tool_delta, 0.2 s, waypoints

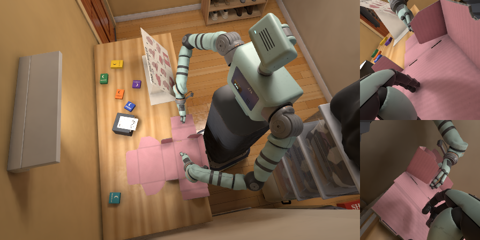R -11 1287 531, -5 97 -24, 9 -23 -97, 30, tips 13 9 91, 13 68 91, 5 36 62. L 11 1287 257, -2 100 2, 46 3 -89, 81, tips 13 9 103, 18 -89 104, 3 -89 105. Base. Camera 1300, -2 93 38, 100 2 0

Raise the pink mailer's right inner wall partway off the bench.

R499503499501501500497t501503498i500500500m500500500 L501501511497501500500t500497501i500500500m499496501 B500500500
